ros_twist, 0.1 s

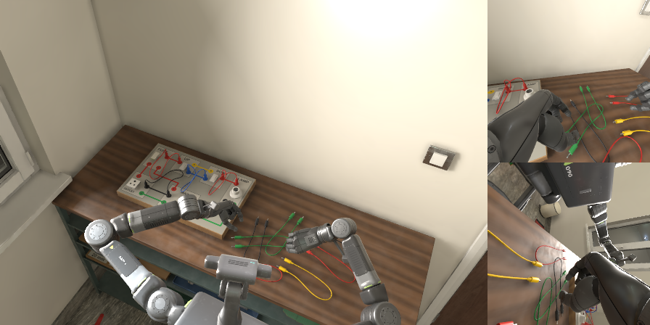R 502 -25 946, 25 54 -80, -84 53 9, 12, tips 15 28 124, 15 66 126, 7 43 74, -10 41 66, -21 39 60. L 483 193 967, 0 -64 -77, -100 -1 0, 18, tips 15 -24 124, 15 -70 125, 6 -43 74, -10 -40 66, -21 -39 60. Base. Camera -387 -254 2364, 61 30 -74, 46 -89 2

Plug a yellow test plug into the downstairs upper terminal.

right_twist: {linear: {x: -0.011, y: 0.004, z: -0.053}, angular: {x: 0.33, y: -0.15, z: 0.56}}
right_gripper: {position: 0.011}
right_thumb: {thumb_x: 0.000, thumb_y: 0.000, thumb_z: 0.000}
right_index: {index_x: 0.000, index_y: 0.000, index_z: 0.000}
right_middle: {middle_x: 0.000, middle_y: 0.000, middle_z: 0.000}
right_ring: {ring_x: 0.000, ring_y: 0.000, ring_z: 0.000}
right_little: {little_x: 0.000, little_y: 0.000, little_z: 0.000}
left_twist: {linear: {x: 0.000, y: 0.000, z: 0.000}, angular: {x: 0.00, y: 0.00, z: 0.00}}
left_gripper: {position: 0.018}
left_thumb: {thumb_x: 0.000, thumb_y: 0.000, thumb_z: 0.000}
left_index: {index_x: 0.000, index_y: 0.000, index_z: 0.000}
left_middle: {middle_x: 0.000, middle_y: 0.000, middle_z: 0.000}
left_ring: {ring_x: 0.000, ring_y: 0.000, ring_z: 0.000}
left_little: {little_x: 0.000, little_y: 0.000, little_z: 0.000}
cmd_vel: {linear: {x: 0.000, y: 0.000}, angular: {z: 0.00}}
